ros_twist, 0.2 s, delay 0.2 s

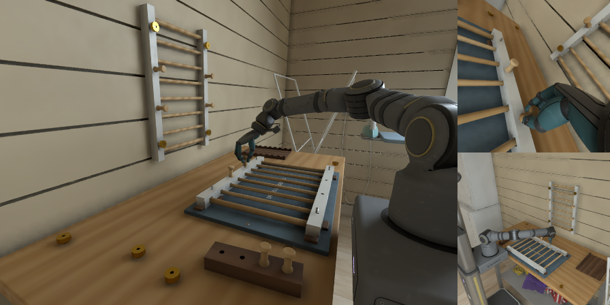R 539 -284 74, 0 0 -100, 82 57 0, 6, tips 13 29 104, 20 47 105, 5 48 105. Base. Camera 216 474 309, 45 -86 -24, -89 -46 0

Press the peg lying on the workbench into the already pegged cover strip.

twist: {linear: {x: -0.003, y: -0.001, z: 0.000}, angular: {x: 0.00, y: 0.00, z: 0.00}}
gripper: {position: 0.000}
thumb: {thumb_x: 0.000, thumb_y: 0.000, thumb_z: 0.000}
index: {index_x: 0.000, index_y: 0.000, index_z: 0.000}
middle: {middle_x: 0.000, middle_y: 0.000, middle_z: 0.000}
cmd_vel: {linear: {x: 0.000, y: 0.000}, angular: {z: 0.00}}
